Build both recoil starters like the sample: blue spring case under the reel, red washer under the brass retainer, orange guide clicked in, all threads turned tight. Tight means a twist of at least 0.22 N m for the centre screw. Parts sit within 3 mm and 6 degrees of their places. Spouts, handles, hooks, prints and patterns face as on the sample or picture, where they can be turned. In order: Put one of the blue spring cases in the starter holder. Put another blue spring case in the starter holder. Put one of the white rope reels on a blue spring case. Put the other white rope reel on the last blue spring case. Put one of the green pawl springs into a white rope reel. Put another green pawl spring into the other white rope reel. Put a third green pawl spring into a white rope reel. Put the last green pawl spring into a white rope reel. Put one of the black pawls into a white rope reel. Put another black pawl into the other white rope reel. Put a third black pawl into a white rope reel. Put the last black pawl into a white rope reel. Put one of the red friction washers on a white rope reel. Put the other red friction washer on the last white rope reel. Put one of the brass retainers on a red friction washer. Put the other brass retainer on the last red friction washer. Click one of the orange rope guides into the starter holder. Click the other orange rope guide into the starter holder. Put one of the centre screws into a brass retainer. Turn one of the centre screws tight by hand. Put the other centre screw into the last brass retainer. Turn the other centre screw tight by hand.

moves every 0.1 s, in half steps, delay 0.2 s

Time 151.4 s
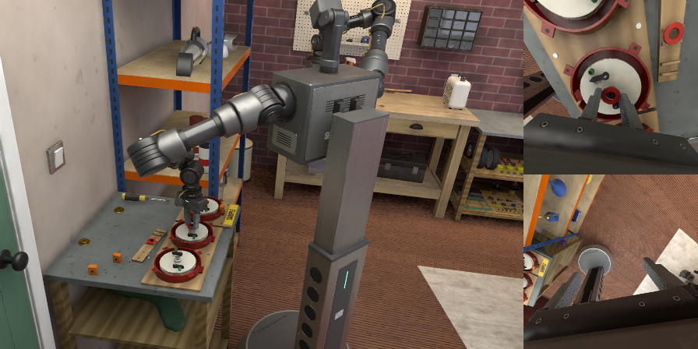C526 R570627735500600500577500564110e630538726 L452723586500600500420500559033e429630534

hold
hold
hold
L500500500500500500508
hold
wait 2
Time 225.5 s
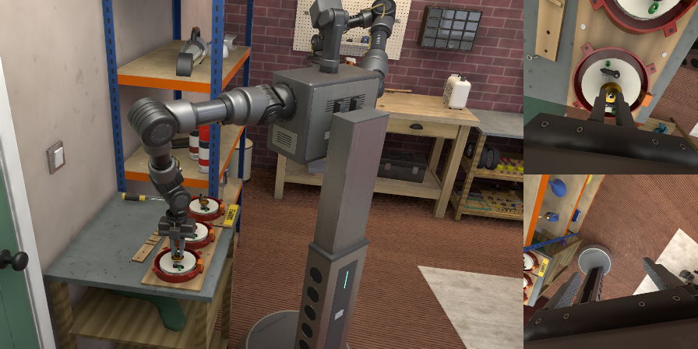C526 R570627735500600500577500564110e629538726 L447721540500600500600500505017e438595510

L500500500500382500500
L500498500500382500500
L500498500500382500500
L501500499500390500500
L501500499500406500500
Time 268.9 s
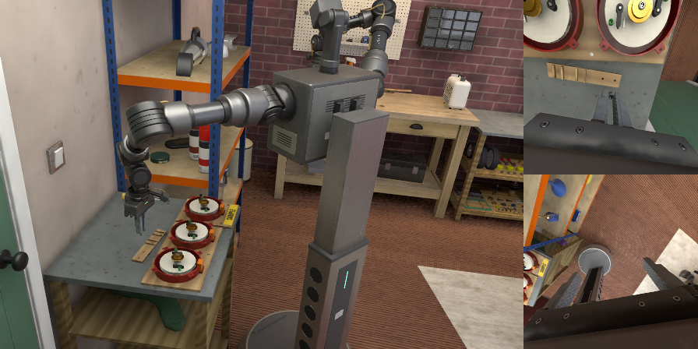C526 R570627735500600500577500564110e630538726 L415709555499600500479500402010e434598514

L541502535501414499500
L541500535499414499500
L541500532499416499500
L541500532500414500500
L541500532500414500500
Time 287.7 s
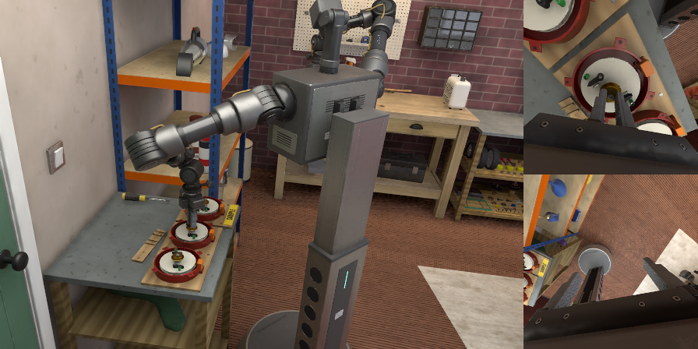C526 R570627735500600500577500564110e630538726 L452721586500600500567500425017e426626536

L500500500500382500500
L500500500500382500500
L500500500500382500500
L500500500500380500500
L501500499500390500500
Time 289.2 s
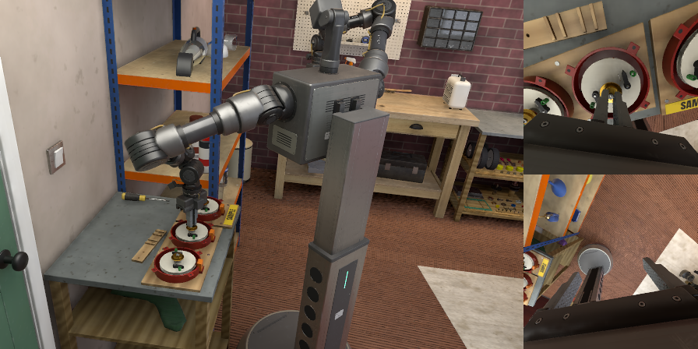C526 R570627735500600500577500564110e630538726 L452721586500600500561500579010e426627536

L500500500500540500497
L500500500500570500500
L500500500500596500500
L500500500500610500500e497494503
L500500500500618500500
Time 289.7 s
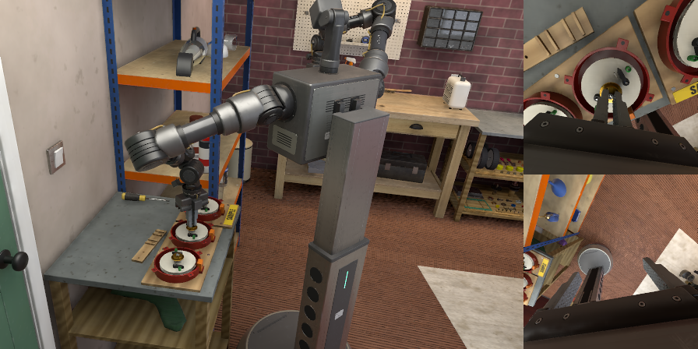C526 R570627735500600500577500564110e630538726 L452721586500600500582500557010e426627536

L500500500500618500500
L500500500500620500500
L500500500500618500500
L500500500500618500500
L500500500500618500500
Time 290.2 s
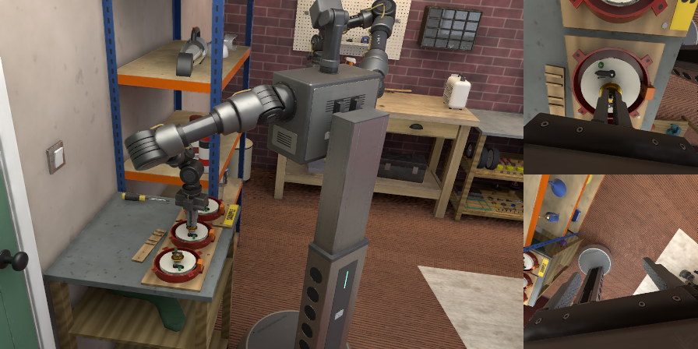C526 R570627735500600500577500564110e630538726 L452721586500600500594500465010e426626536

L500500500500618500500
L500500500500620500500
L500500500500620500500
L500500500500620500500e496494507
L500500500500620500500
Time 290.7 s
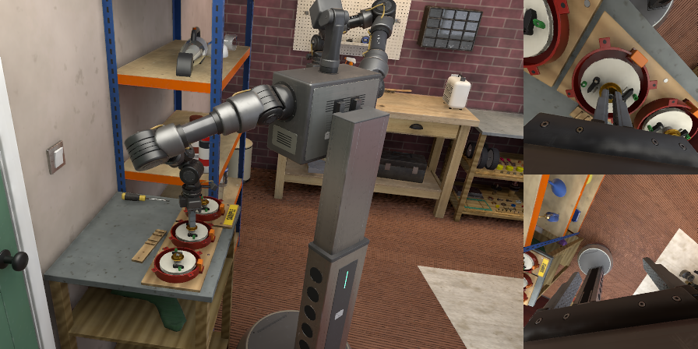C526 R570627735500600500577500564110e630538726 L452721586500600500523500403010e426626535

L500500500500620500500
L500500500500620500500
L500500500500620500500
L500500500500620500500
L500500500500620500500
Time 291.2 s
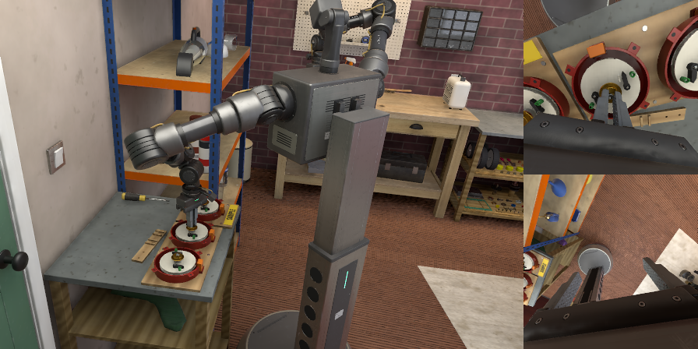C526 R570627735500600500577500564110e630538726 L452721586500600500432500427010e426626536

L500500500500620500500
L500500500500618500500
L500500500500618500500
L500500500500618500500
L500500500500618500500
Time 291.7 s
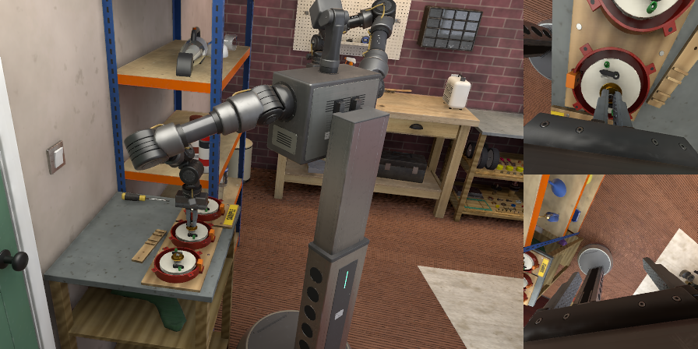C526 R570627735500600500577500564110e630538726 L452721586500600500401500516010e426626536

L500500500500620500500e497496503
L500500500500618500500
L500500500500610500500
L500500500500594500500
L500500500500564500500
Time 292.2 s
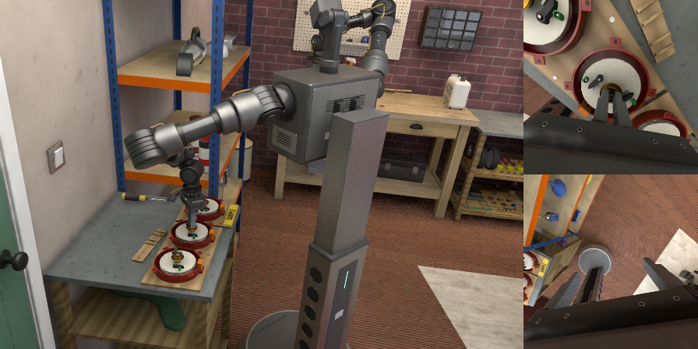C526 R570627735500600500577500564110e630538726 L452721586500600500457500590010e426626536

L500500500500532500500
hold
L500500500500502500500
hold
hold
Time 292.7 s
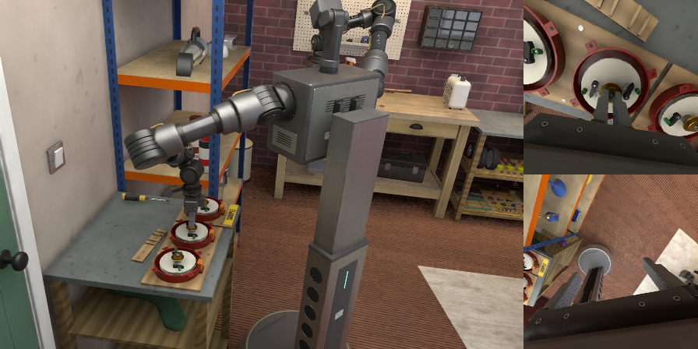C526 R570627735500600500577500564110e630538726 L452721586500600500494500600010e426626536

L500500500500500500507
hold
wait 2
L500500500500496500500
L500500500500474500500
L500500500500446500500
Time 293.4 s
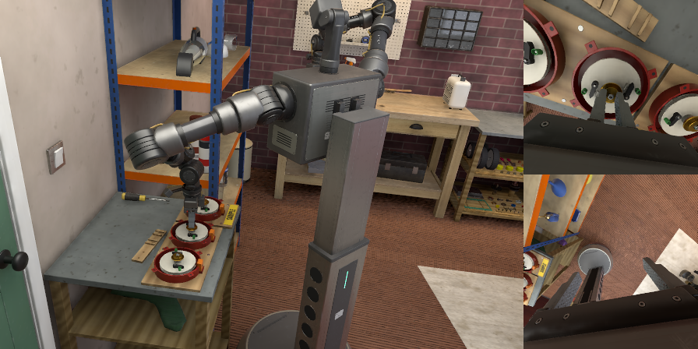C526 R570627735500600500577500564110e630538726 L452721586500600500494500600017e426626536

L500500500500414500500
L500500500500396500500
L501500499500384500500
L501498499500380500500
L500498500501380501500e499496501
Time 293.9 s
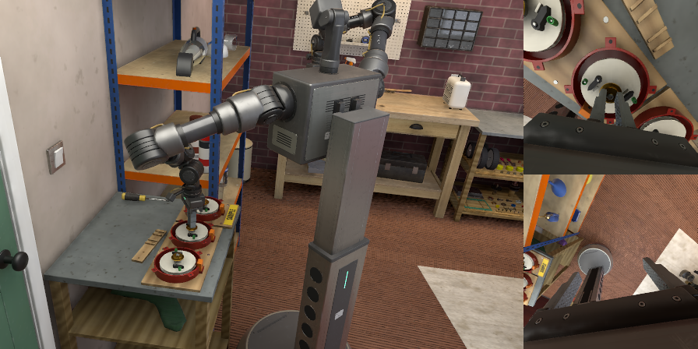C526 R570627735500600500577500564110e630538726 L452721586500600500448500585017e426626536

L500498500501382501500
L500500500500380500500
L500500500500380500500
L500500500500380500500
L500500500500382500500
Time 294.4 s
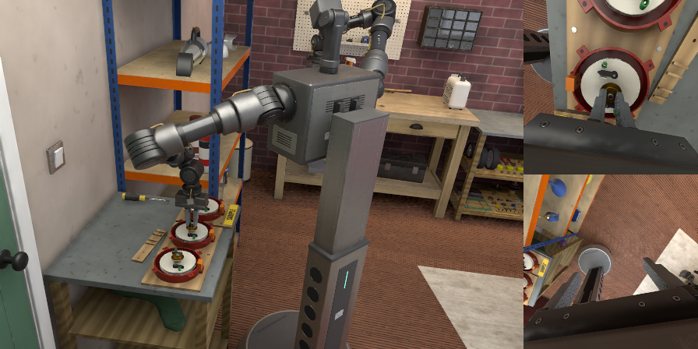C526 R570627735500600500577500564110e630538726 L452721586500600500400500504017e426626536

L500500500500382500500
L500500500500380500500
L501500501500380500500
L501500501500382500500e499498504
L500500500500380500500
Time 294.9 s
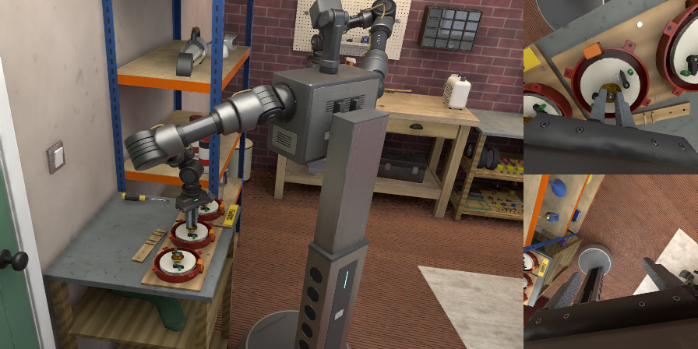C526 R570627735500600500577500564110e630538726 L452721586500600500441500419017e426626536

L500500500500378500500
L500500500500380500500
L500500500500380500500
L500500500500380500500
L501500499500382500500
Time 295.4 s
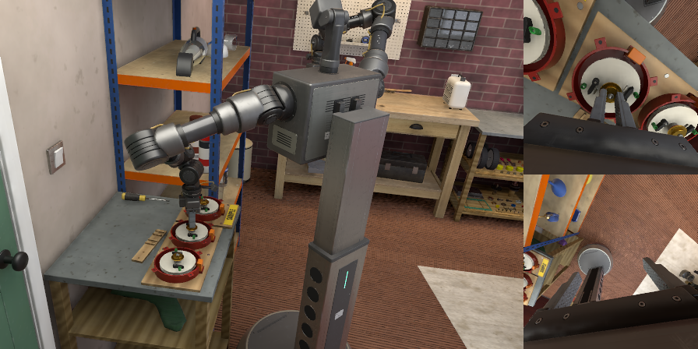C526 R570627735500600500577500564110e630538726 L452721586500600500534500406017e426626536

L500500500500380500500
L500500500500380500500e497498503
L500500500500380500500
L500498500500382500500
L500498500500382500500
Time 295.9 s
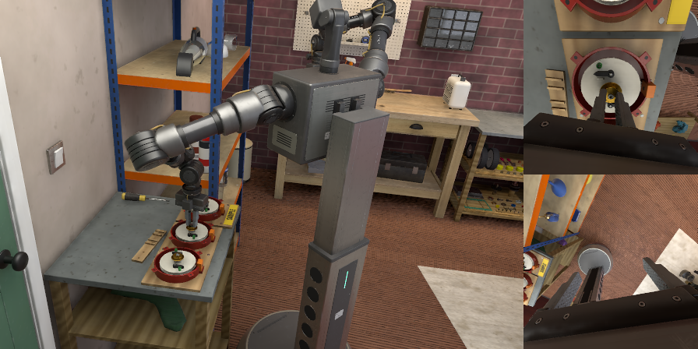C526 R570627735500600500577500564110e630538726 L452721586500600500597500477017e426626535

L500500500500384500500
L500500500500398500500
L500500500500418500500
L500500500500450500500
hold
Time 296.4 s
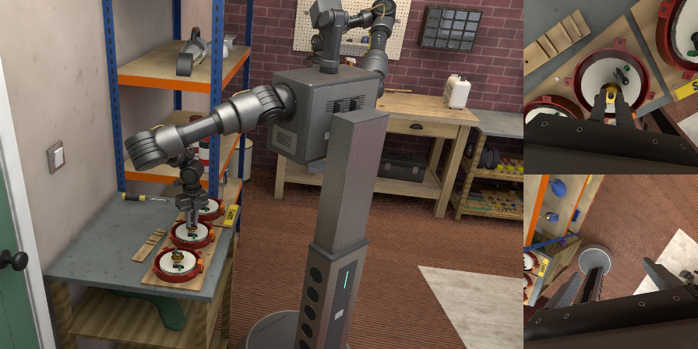C526 R570627735500600500577500564110e630538726 L452721586500600500576500565017e426627536

hold
L500500500500500500491
hold
hold
hold
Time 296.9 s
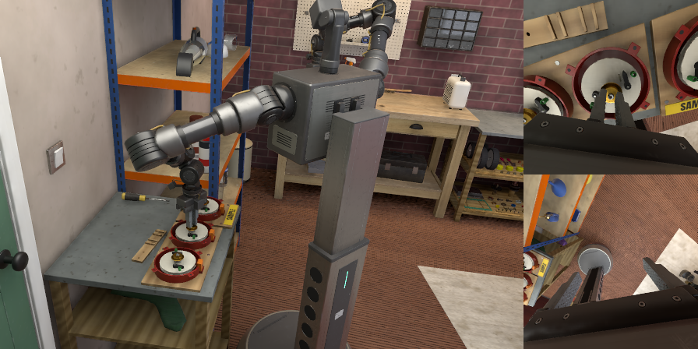C526 R570627735500600500577500564110e630538726 L452721586500600500560500580016e426627536

L500498500500506500500
L500498500500528500497
L500500500500554500500
L500500500500584500500
L500500500500604500500e496492499
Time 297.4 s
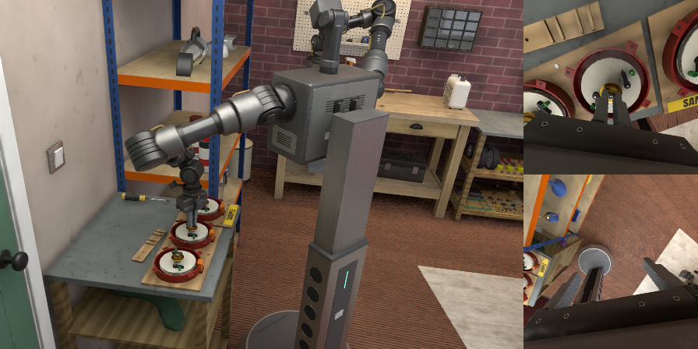C526 R570627735500600500577500564110e630538726 L452721586500600500568500573010e426627536

L500500500500616500500
L500500500500618500500
L500500500500618500500
L500498500499618499500
L500500500499618499500
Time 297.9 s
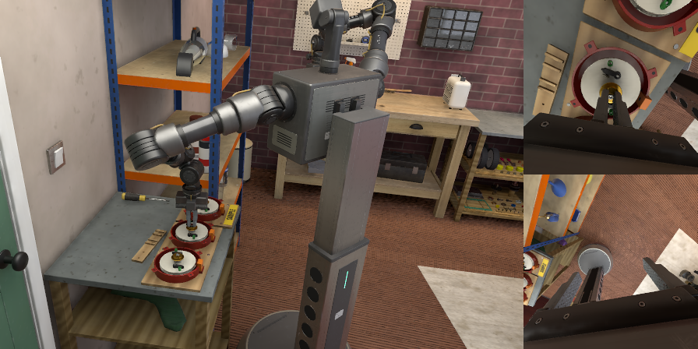C526 R570627735500600500577500564110e630538726 L452721586500600500600500494010e426626536

L500500500500618500500
L500500500500620500500
L500500500500618500500
L500500500500618500500
L500500500500618500500
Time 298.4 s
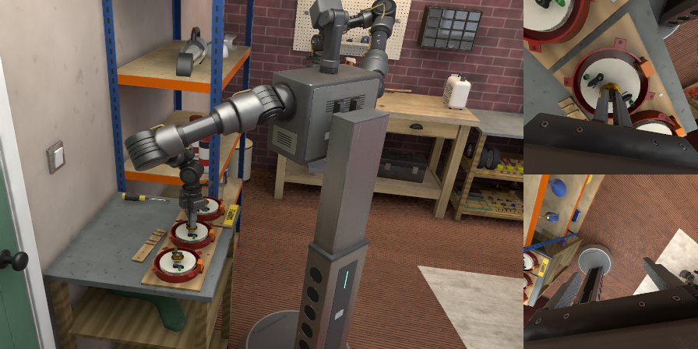C526 R570627735500600500577500564110e630538726 L452721586500600500551500414010e426627536

L500500500500620500500e496494504
L500500500500620500500
L500500500500618500500
L500500500500620500500
L500500500500618500500
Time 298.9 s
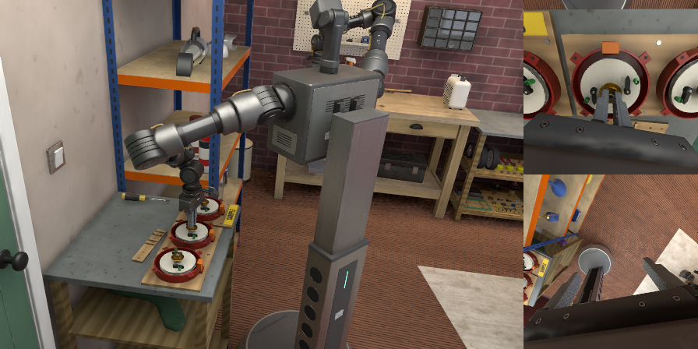C526 R570627735500600500577500564110e630538726 L452721586500600500457500410010e426626536

L500500500500620500500
L500500500500620500500
L500500500500620500500
L500500500500618500500
L500500500500620500500
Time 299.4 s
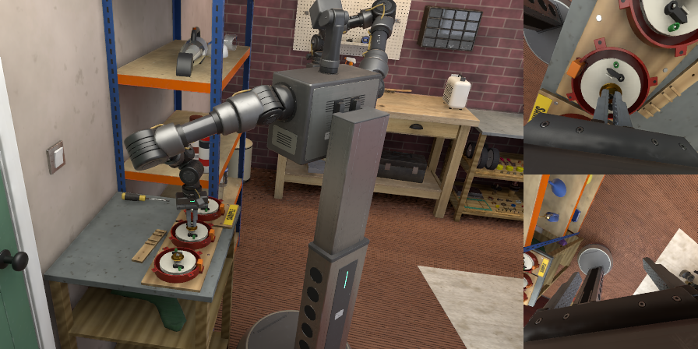C526 R570627735500600500577500564110e630538726 L452721586500600500401500485010e426626536

L500500500500620500500
L500500500500620500500e497496503
L500500500500620500500
L500500500500616500500
L500500500500600500500
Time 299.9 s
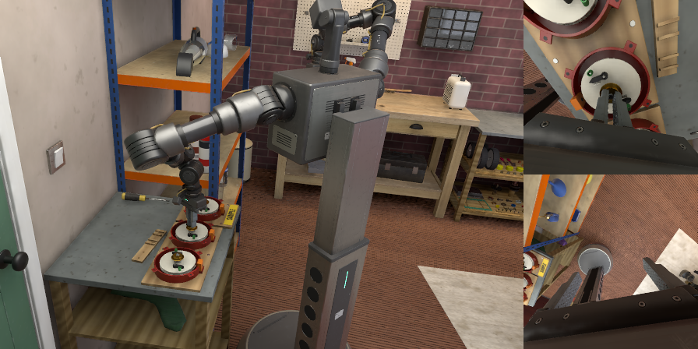C526 R570627735500600500577500564110e630538726 L452721586500600500433500574010e426626536

L500500500500580500500
L500500500500548500500
L500500500500522500500
hold
hold
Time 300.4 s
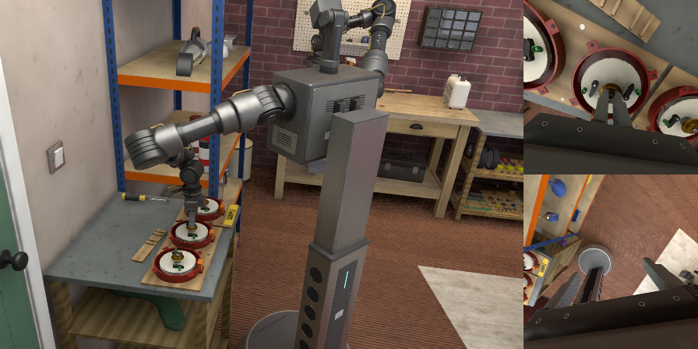C526 R570627735500600500577500564110e630538726 L452721586500600500493500600010e426626536

L500500500500500500507
hold
hold
hold
L500498500500494500500
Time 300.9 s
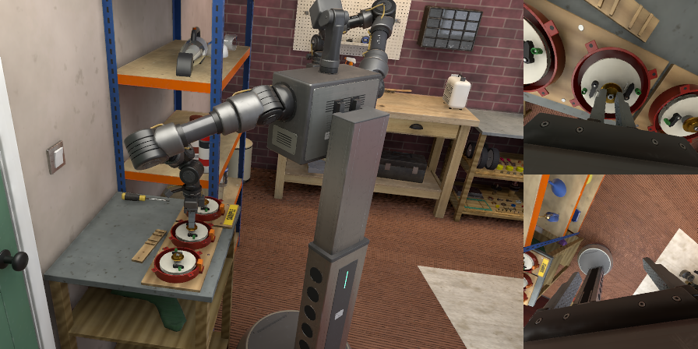C526 R570627735500600500577500564110e630538726 L452721586500600500493500600017e426626536

L500498500500472500500
L500500500500444500500
L500500500500414500500
L500500500500392500500
L501500499500382500500
L501500499500378500500e497494503
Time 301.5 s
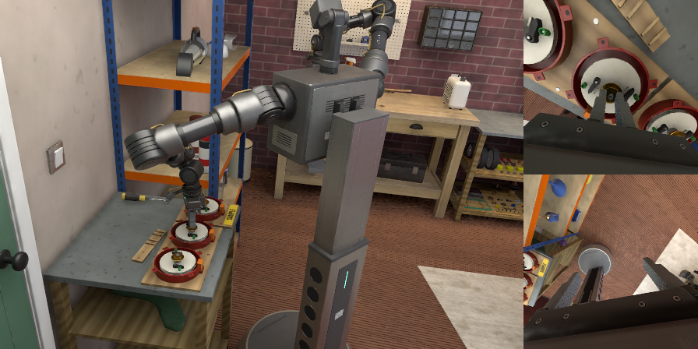C526 R570627735500600500577500564110e630538726 L452721586500600500462500592017e426626536

L500500500501378501500
L499498501501376501500
L500500500500376500500
L500500500500376500500
L500500500500376500500
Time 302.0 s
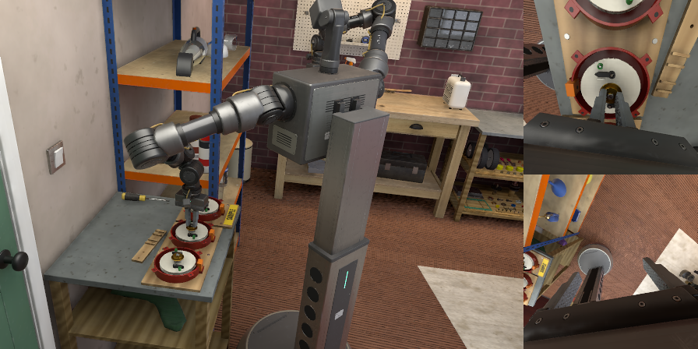C526 R570627735500600500577500564110e630538726 L452721586500600500402500519017e426625536

L501500501500378500500
L501500501500376500500
L501500499500376500500
L500498500500378500500
L500498500500378500500
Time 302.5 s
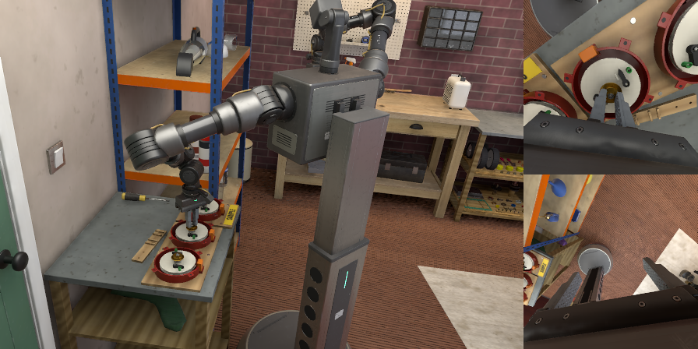C526 R570627735500600500577500564110e630538726 L452721586500600500432500426017e426626536

L500500500500376500500
L501500499500376500500e497496503
L500500500500376500500
L500500500500376500500
L500500500500376500500
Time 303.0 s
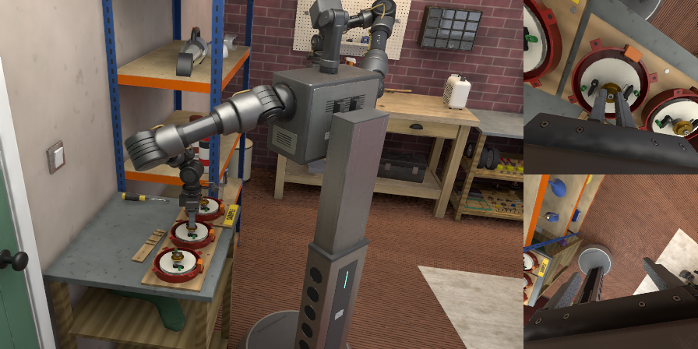C526 R570627735500600500577500564110e630538726 L452721586500600500526500404017e426626536

L500500500500378500500
L500498500500376500500
L500500500500378500500
L500500500500378500500
L500500500500378500500
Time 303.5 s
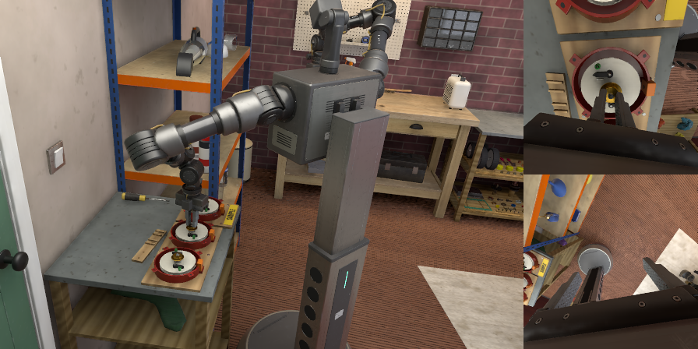C526 R570627735500600500577500564110e630538726 L452721586500600500596500472017e426626536

L500500500500376500500
L500500500500378500500e497496500
L500500500500396500500
L500498500500416500500
L501500499500450500500
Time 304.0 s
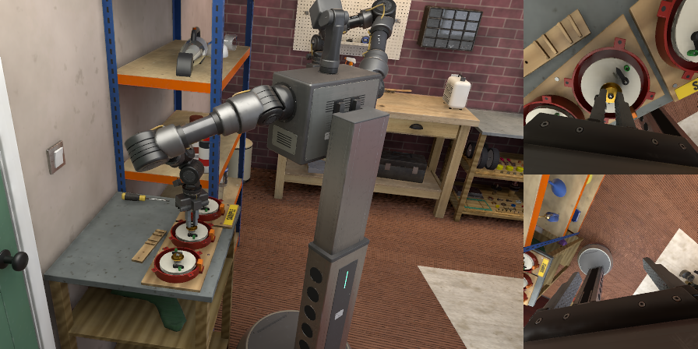C526 R570627735500600500577500564110e630538726 L452721586500600500575500566017e426627536

hold
L500500500
L500500500500500500491
hold
L500500500
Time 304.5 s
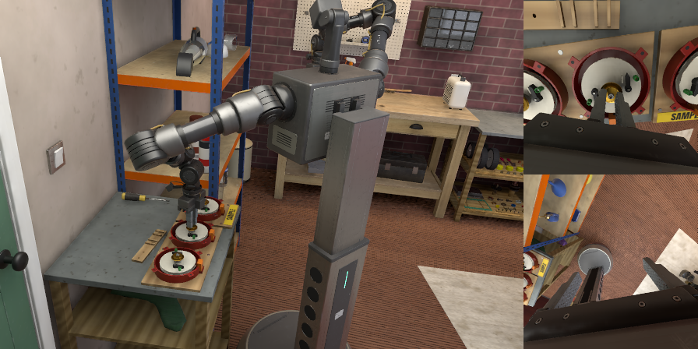C526 R570627735500600500577500564110e630538726 L452721586500600500544500590017e426627536

hold
L500500500500504500500
L500500500500528500497
L500500500500556500500
L500500500500588500500
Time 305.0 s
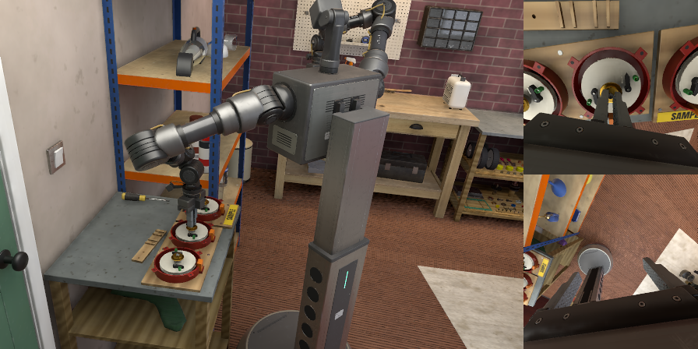C526 R570627735500600500577500564110e630538726 L452721586500600500546500589010e426627536

L500500500500608500500
L500500500500618500500
L500500500500624500500
L500500500500624500500
L500500500500624500500e497494503
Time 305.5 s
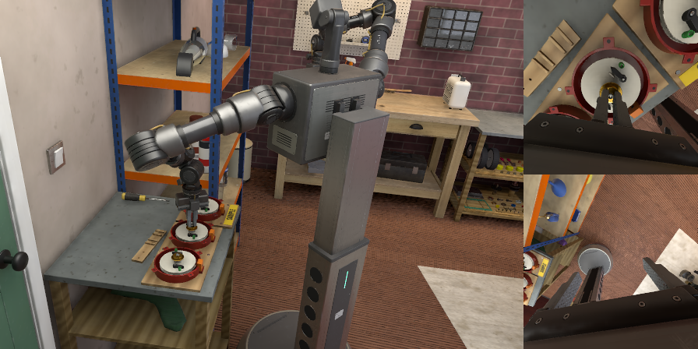C526 R570627735500600500577500564110e630538726 L452721586500600500595500530010e426627536

L500500500500624500500
L500500500500624500500
L500500500500622500500
L500500500500622500500
L500500500500622500500
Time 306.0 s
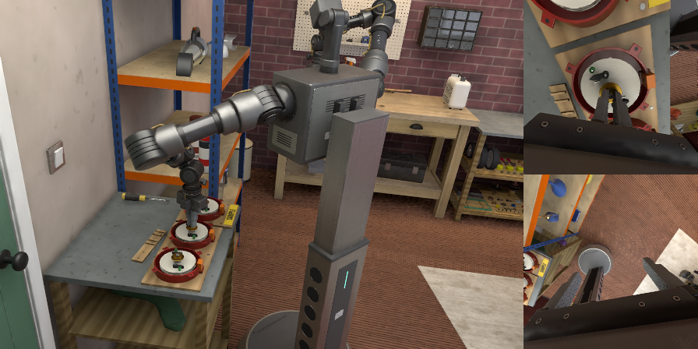C526 R570627735500600500577500564110e630538726 L452721586500600500576500435010e426626536

L500500500500624500500
L500500500500624500500
L500500500500622500500
L500500500500622500500
L500500500500622500500e496496507
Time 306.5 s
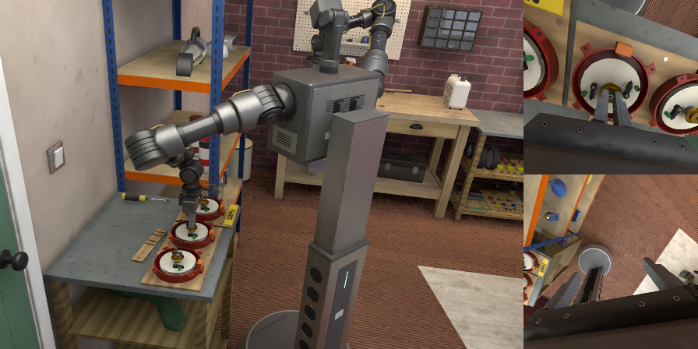C526 R570627735500600500577500564110e630538726 L452721586500600500485500401010e426626536

L500500500500622500500
L500500500500622500500
L500500500500624500500
L500500500500624500500
L500500500500624500500
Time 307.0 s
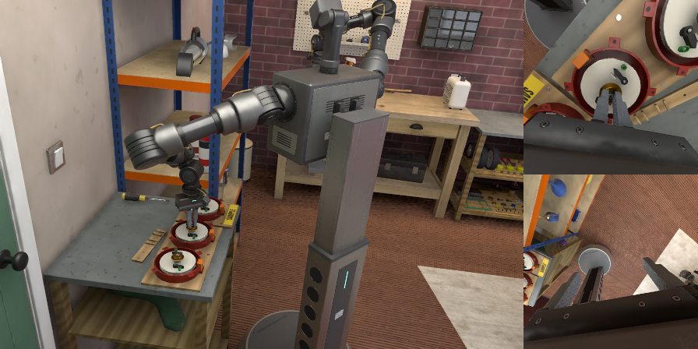C526 R570627735500600500577500564110e630538726 L452721586500600500409500459010e426626536

L500500500500624500500
L500500500500624500500
L500500500500622500500
L500500500500624500500
L500500500500622500500e497494500
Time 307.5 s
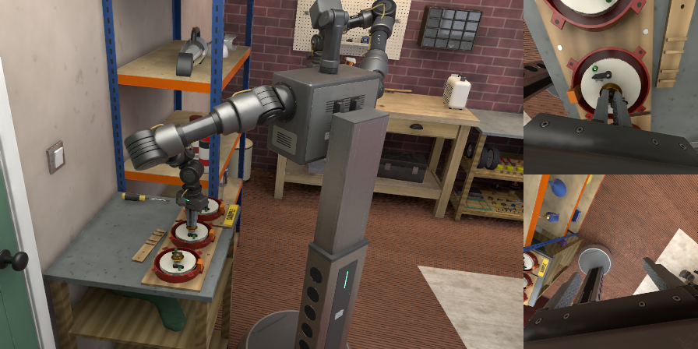C526 R570627735500600500577500564110e630538726 L452721586500600500417500556010e426626536

L500500500500604500500
L500500500500582500500
L500500500500550500500
hold
hold
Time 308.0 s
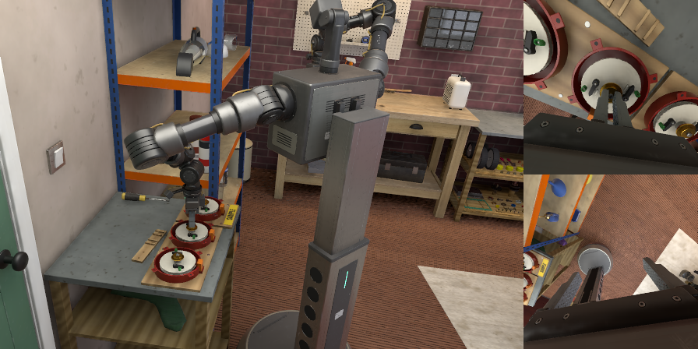C526 R570627735500600500577500564110e630538726 L452721586499600500488500599010e426626537

hold
L500500500500500500506
hold
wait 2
L500500500500484500500
L500500500500460500500
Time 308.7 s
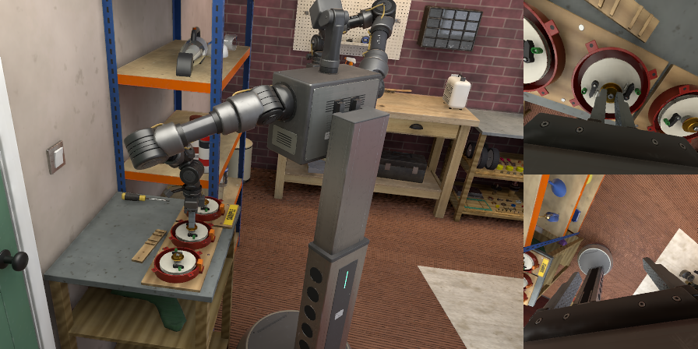C526 R570627735500600500577500564110e630538726 L452721586500600500493500600016e426626536

L500498500500428500500
L500498500500402500500
L500500500500386500500
L500500500500378500500
L501500499500376500500
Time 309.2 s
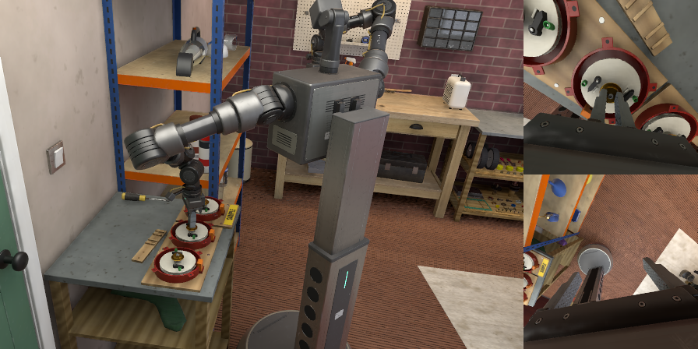C526 R570627735500600500577500564110e630538726 L452721586500600500454500589016e426626536

L501500499500378500500
L500500500501378501500e499496501
L499500501501376501500
L500498500500376500500
L500500500500378500500
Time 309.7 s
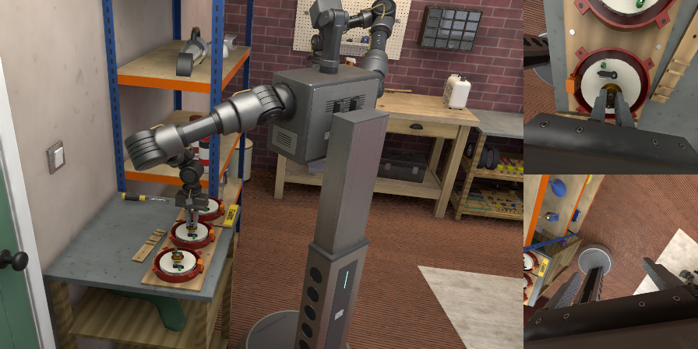C526 R570627735500600500577500564110e630538726 L452721586500600500400500509016e426626536

L500500500500378500500
L500500500500376500500
L501498499500376500500
L500498500500376500500
L500500500500378500500
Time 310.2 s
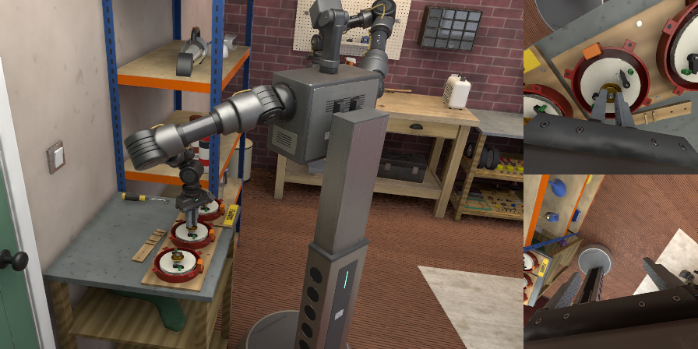C526 R570627735500600500577500564110e630538726 L452721586500600500440500420016e426626536

L500500500500378500500e499498501
L500500500500378500500
L501500501500376500500
L500500500500376500500
L500500500500376500500
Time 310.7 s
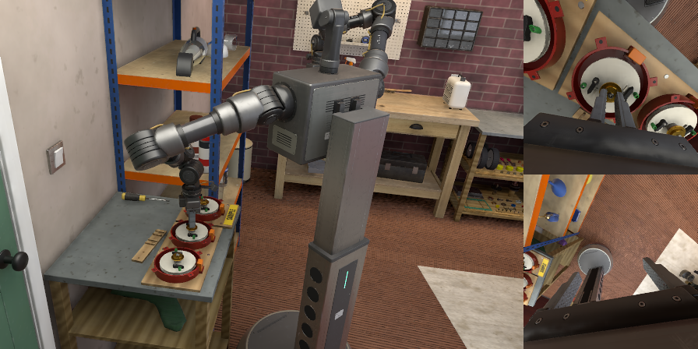C526 R570627735500600500577500564110e630538726 L452721586500600500536500407016e426626536

L500500500500376500500
L500500500500378500500
L500500500500378500500e497496503
L500498500500376500500
L500498500500376500500
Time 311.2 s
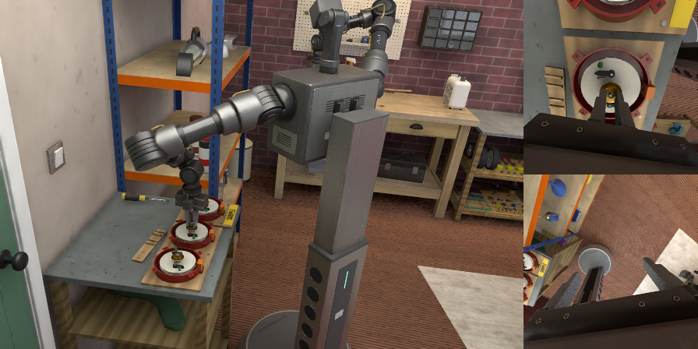C526 R570627735500600500577500564110e630538726 L452721586500600500598500481016e426627535

L500500500500378500500
L500500500500386500500
L500500500500404500500
L501500499500434500500
L501500501500466500500
